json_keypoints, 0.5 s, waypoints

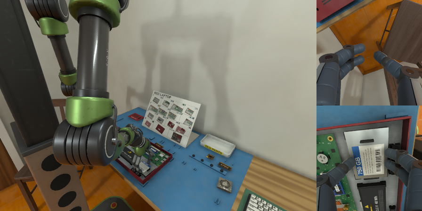R 225 -173 40, -1 -6 -100, -100 2 1, 50, tips 0 -33 145, 12 34 147, -12 35 146. L 264 561 107, 0 0 -100, -87 50 0, 15, tips 0 16 146, 12 -16 147, -12 -16 146. Base. Camera -157 -624 652, 67 61 -41, 67 -74 0
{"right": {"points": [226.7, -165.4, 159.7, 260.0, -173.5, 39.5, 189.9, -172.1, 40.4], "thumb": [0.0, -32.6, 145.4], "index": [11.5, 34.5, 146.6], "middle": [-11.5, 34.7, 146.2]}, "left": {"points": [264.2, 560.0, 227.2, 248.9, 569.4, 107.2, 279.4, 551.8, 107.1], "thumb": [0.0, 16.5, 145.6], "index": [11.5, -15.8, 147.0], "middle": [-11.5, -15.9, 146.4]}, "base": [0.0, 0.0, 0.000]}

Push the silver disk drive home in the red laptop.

{"right": {"points": [223.9, -172.1, 168.4, 251.3, -172.5, 48.3, 196.0, -172.7, 48.5], "thumb": [0.0, -14.9, 140.6], "index": [11.5, 19.4, 143.6], "middle": [-11.5, 23.9, 144.4]}, "left": {"points": [264.1, 560.0, 227.2, 248.9, 569.4, 107.2, 279.3, 551.9, 107.1], "thumb": [0.0, 17.2, 145.4], "index": [11.5, -15.5, 146.9], "middle": [-11.5, -16.0, 146.3]}}
